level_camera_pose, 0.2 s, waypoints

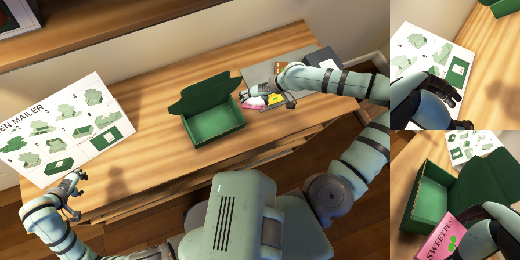R 194 881 416, 0 100 0, -99 0 13, 80, tips 13 -8 104, 18 85 105, 3 85 105. L -400 864 109, 0 100 0, -9 0 -100, 31, tips 13 -17 104, 18 -61 105, 3 -61 105. Base. Camera 1826, -3 94 33, 100 3 0
R549720354500600500401500513080t500500500i500500500m500500500 L400716277500600500491500400031t500500500i500500500m500500500 B500500500

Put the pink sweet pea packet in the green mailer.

R534723349500600499400500501065t500516503i499490502m500494500 Li500501500
